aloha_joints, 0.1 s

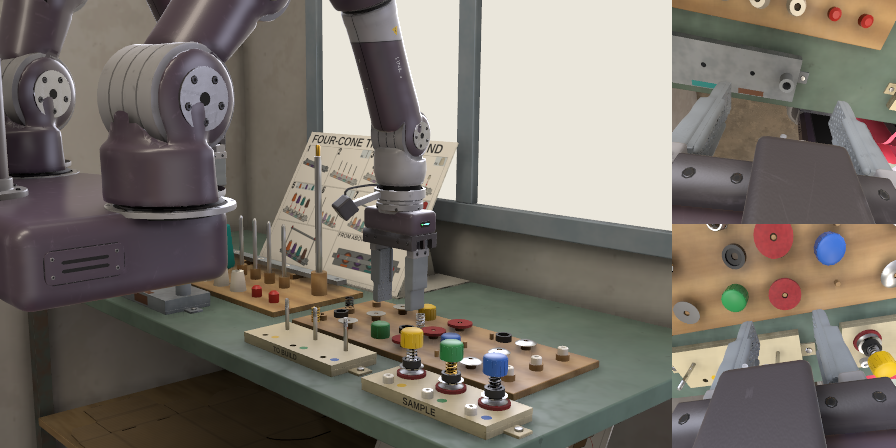R joints -10 39 19 97 1 24 9, 450 -116 83, -1 1 -100, 1 -100 -1, 52. L joints 20 18 21 107 0 34 -20, 396 311 190, 0 0 -100, 0 -100 0, 94. Torso joints 742. Base. Camera -360 -944 385, 63 75 -17, 76 -65 -1
[0.349, 0.312, 0.360, 1.872, 0.000, 0.598, -0.350, 1.00, -0.181, 0.687, 0.339, 1.697, 0.017, 0.423, 0.157, 0.55, 0.742, 0.000, 0.000, 0.000]

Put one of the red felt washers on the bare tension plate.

[0.349, 0.312, 0.360, 1.872, 0.000, 0.597, -0.349, 1.00, -0.178, 0.697, 0.340, 1.690, 0.017, 0.418, 0.154, 0.55, 0.742, 0.000, 0.000, 0.000]
